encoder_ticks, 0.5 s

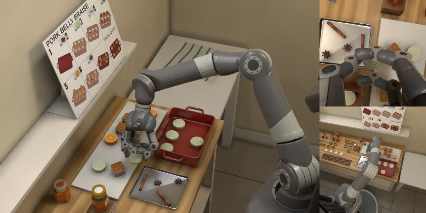R joints 27 42 52 89 -29 75 -24, 614 189 117, -13 40 -91, 92 38 4, 48, tips 0 -34 177, 30 -21 141, 0 37 180, -30 -21 141. Torso joints 675. Base. Camera -219 1076 1376, 48 -59 -65, -78 -62 -1
2359,2523,2639,3058,1723,2896,1779,48,0,-34,177,30,-21,141,0,37,180,-30,-21,141,675,0,0,2048

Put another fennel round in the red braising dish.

2484,2522,2675,3088,1581,3108,1364,33,0,-30,175,30,-21,141,0,30,179,-30,-21,141,675,0,0,2048
